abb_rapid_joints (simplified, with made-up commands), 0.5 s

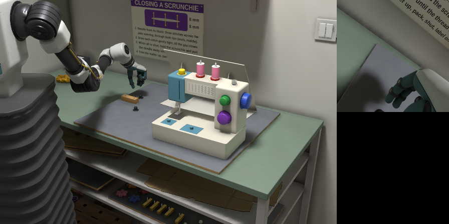R joints 30 8 66 -13 -65 35, 594 -360 886, 0 0 -100, 82 -58 0, 26, tips 15 26 124, 23 67 126, 6 67 125, -10 40 66, -21 39 60. Torso joints 431. Base. Camera -1183 -695 1570, 90 9 -42, 9 -100 -2
MoveAbsJ [30.3,8.5,66.4,-13.0,-65.3,35.2], v10, fine, tool0;
g_MoveTo 26.0;
Set_thumb [15.3,26.1,124.5];
Set_index [23.4,67.0,125.6];
Set_middle [6.4,67.3,125.4];
Set_ring [-9.7,40.1,66.3];
Set_little [-21.3,39.2,59.8];
Set_torso [431.1];
Set_base [0.0,0.0,0.0];

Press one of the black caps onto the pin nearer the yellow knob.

MoveAbsJ [31.7,9.4,56.1,-13.7,-56.7,36.6], v100, fine, tool0;
Set_thumb [15.5,25.9,124.5];
Set_index [23.6,66.7,125.8];
Set_middle [6.4,67.6,125.6];
Set_ring [-9.8,40.0,65.6];
Set_little [-21.4,39.3,59.1];
